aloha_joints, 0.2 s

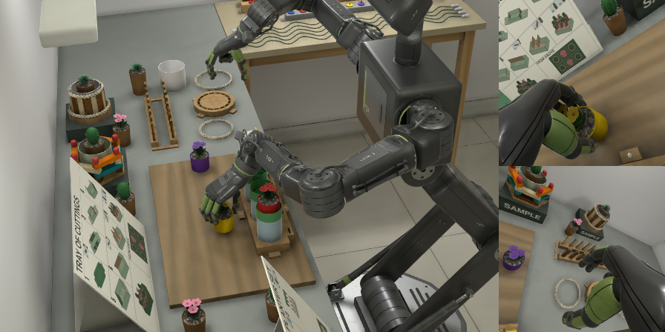R joints 125 75 -106 125 -107 89 -107, 425 -340 257, 0 1 -100, 91 -42 -1, 76, tips 15 1 124, 24 92 125, 6 92 125, -10 40 66, -22 39 59. L joints 85 24 -98 102 45 -81 93, 523 53 73, 1 1 -100, -99 -14 -1, 49, tips 15 -14 124, 21 -77 125, 4 -79 126, -12 -72 122, -27 -74 109. Torso joints 386. Base. Camera 707 1524 1301, -14 -80 -59, -98 20 -4
[1.488, 0.425, -1.715, 1.779, 0.793, -1.410, 1.615, 0.51, 0.015, -0.014, 0.124, 0.021, -0.077, 0.125, 0.004, -0.079, 0.126, -0.012, -0.072, 0.122, -0.027, -0.074, 0.109, 2.190, 1.309, -1.846, 2.190, -1.871, 1.558, -1.874, 0.80, 0.015, 0.001, 0.124, 0.024, 0.092, 0.125, 0.006, 0.092, 0.125, -0.010, 0.040, 0.066, -0.022, 0.039, 0.059, 0.386, 0.000, 0.000, 0.000]

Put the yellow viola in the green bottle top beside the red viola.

[1.552, 0.438, -1.664, 1.825, 0.869, -1.473, 1.592, 0.36, 0.015, -0.022, 0.124, 0.021, -0.072, 0.125, 0.004, -0.075, 0.125, -0.012, -0.072, 0.122, -0.027, -0.074, 0.109, 2.189, 1.310, -1.847, 2.191, -1.873, 1.557, -1.873, 0.80, 0.015, 0.001, 0.124, 0.024, 0.092, 0.125, 0.006, 0.092, 0.125, -0.010, 0.040, 0.065, -0.022, 0.039, 0.059, 0.386, 0.000, 0.000, 0.000]
